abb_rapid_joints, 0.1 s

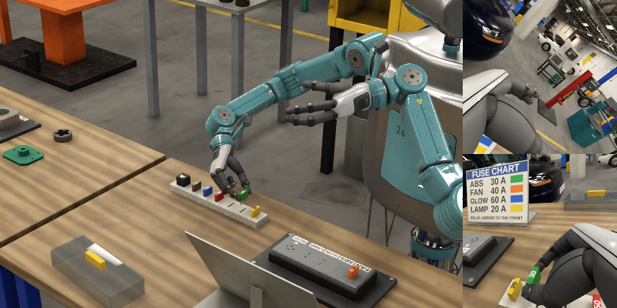R joints 1 60 -6 96 115 -53 -10, 413 -306 71, -18 74 -64, 97 23 0, 11, tips 15 28 124, 15 65 125, 6 43 70. L joints 74 12 -53 131 11 -96 146, 476 -43 442, 51 -85 -10, -84 -52 15, 96, tips 15 12 123, 21 -106 124, 4 -106 125. Torso joints 338. Base. Camera 1403 937 1035, -54 -70 -47, -79 61 0
T_ROB_R: MoveAbsJ [1.4,60.1,-6.1,96.2,114.6,-53.1,-10.2], vmax, fine, tool0;
T_ROB_R: g_MoveTo 11.2;
T_ROB_R: Set_thumb [15.3,28.1,124.2];
T_ROB_R: Set_index [14.9,65.2,125.2];
T_ROB_R: Set_middle [6.0,43.4,70.4];
T_ROB_L: MoveAbsJ [73.7,12.3,-52.9,130.5,10.6,-96.0,145.7], vmax, fine, tool0;
T_ROB_L: g_MoveTo 96.0;
T_ROB_L: Set_thumb [15.1,11.9,123.1];
T_ROB_L: Set_index [21.2,-105.6,124.3];
T_ROB_L: Set_middle [4.1,-106.1,125.3];
Set_torso [337.8];
Set_base [0.0,0.0,0.0];

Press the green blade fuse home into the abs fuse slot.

T_ROB_R: MoveAbsJ [3.1,62.7,-8.4,104.5,111.1,-48.5,-0.4], vmax, fine, tool0;
T_ROB_R: g_MoveTo 0.0;
T_ROB_R: Set_thumb [19.1,61.0,110.5];
T_ROB_R: Set_index [21.2,34.0,111.4];
T_ROB_R: Set_middle [6.0,43.4,67.4];
T_ROB_L: MoveAbsJ [73.6,12.4,-52.9,130.6,10.6,-95.8,145.7], vmax, fine, tool0;
Set_base [0.0,-0.1,0.0];
